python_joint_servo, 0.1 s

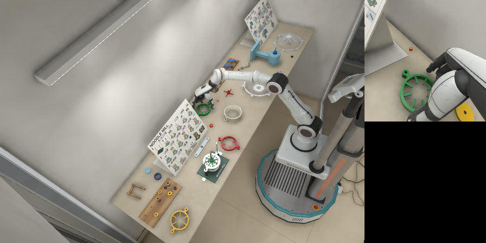R joints 7 38 73 25 56 -60, 792 59 38, -11 25 -96, 93 38 0, 87, tips 21 -8 176, 22 141 178, 9 62 106, -14 57 94, -30 56 85. Torso joints 408. Base. Camera 104 1074 1527, 41 -45 -80, -85 -50 -16
arm.servo_j([0.117, 0.662, 1.269, 0.441, 0.984, -1.052])
arm.gripper.move(0.087)
arm.move_thumb(0.021, -0.008, 0.176)
arm.move_index(0.022, 0.141, 0.178)
arm.move_middle(0.009, 0.062, 0.106)
arm.move_ring(-0.014, 0.057, 0.094)
arm.move_little(-0.030, 0.056, 0.085)
torso.move(0.408)
base.move(0.000, 0.000, 0.000)

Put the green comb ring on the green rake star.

arm.servo_j([0.112, 0.664, 1.305, 0.477, 0.940, -1.068])
arm.move_thumb(0.021, -0.007, 0.176)
